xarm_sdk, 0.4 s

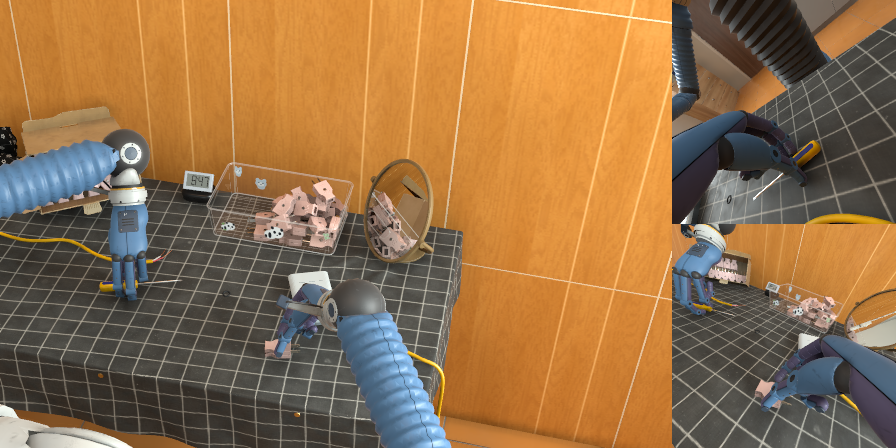R 700 -283 642, -9 49 -87, 98 19 0, 13, tips 15 19 145, 15 61 142, 6 33 83, -8 23 71. L 780 25 625, 2 1 -100, 93 38 3, 27, tips 15 -20 144, 24 -62 142, 6 -62 142, -9 -32 71. Camera -521 -616 1936, 76 15 -64, 22 -97 3
right.set_servo_cartesian([699.6, -283.0, 642.3, -179.9, -30.0, 100.8])
right.set_gripper_position(95)
right.move_thumb(14.6, 18.8, 144.7)
right.move_index(15.2, 60.8, 142.2)
right.move_middle(6.0, 32.9, 82.8)
right.move_ring(-8.5, 23.4, 71.2)
left.set_servo_cartesian([780.1, 25.1, 625.1, 178.5, -0.3, 112.1])
left.set_gripper_position(199)
left.move_thumb(15.1, -19.5, 144.4)
left.move_index(24.0, -61.5, 142.0)
left.move_middle(6.2, -61.8, 141.8)
left.move_ring(-8.8, -31.6, 70.8)

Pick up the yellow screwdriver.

right.set_servo_cartesian([699.4, -282.9, 642.2, -179.9, -30.0, 100.8])
right.set_gripper_position(125)
right.move_thumb(11.0, 15.5, 144.3)
right.move_index(15.0, 60.8, 142.2)
right.move_middle(6.7, 34.7, 80.9)
right.move_ring(-8.5, 24.0, 70.4)
left.set_servo_cartesian([779.9, 25.0, 624.8, 178.6, -0.3, 112.1])
left.set_gripper_position(97)
left.move_thumb(15.0, -26.9, 144.4)
left.move_index(24.0, -53.1, 142.0)
left.move_middle(6.2, -55.1, 141.8)
left.move_ring(-8.8, -31.6, 71.1)
